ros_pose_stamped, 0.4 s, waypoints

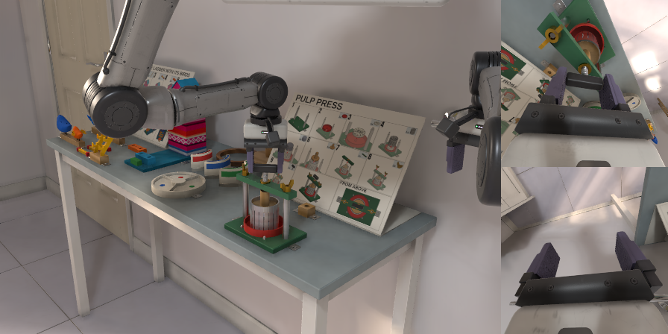R 158 -248 248, -1 -4 -100, 54 84 -4, 94. L 256 188 172, 0 0 -100, -27 96 0, 55. Base. Camera -732 -133 549, 88 32 -34, 34 -94 0
right_pose: {position: {x: 0.1584, y: -0.2477, z: 0.2478}, orientation: {x: 0.281, y: 0.959, z: -0.020, w: 0.001}}
right_gripper: {position: 0.0940}
left_pose: {position: {x: 0.2558, y: 0.1879, z: 0.1725}, orientation: {x: -0.137, y: 0.991, z: -0.002, w: 0.001}}
left_gripper: {position: 0.0551}
base: {forward: 0.0000, left: 0.0000, turn_left: 0.000}

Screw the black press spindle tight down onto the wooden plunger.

right_pose: {position: {x: 0.1576, y: -0.2482, z: 0.2475}, orientation: {x: 0.281, y: 0.959, z: -0.021, w: 0.001}}
left_pose: {position: {x: 0.2537, y: 0.1873, z: 0.1722}, orientation: {x: 0.317, y: 0.948, z: 0.002, w: -0.001}}
left_gripper: {position: 0.0440}
